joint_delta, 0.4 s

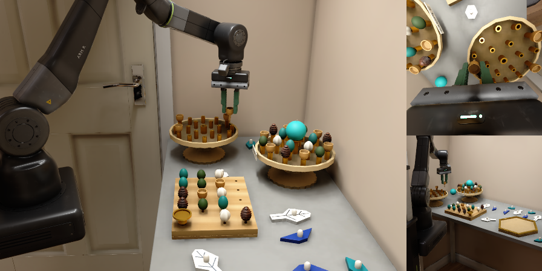R joints -14 47 64 0 69 -40, 657 86 181, 0 0 -100, -81 59 0, 24. Torso joints 470. Base. Camera 149 -915 559, 35 85 -39, 92 -39 -1

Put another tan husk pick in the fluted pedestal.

R500523520499456500496 B500500500
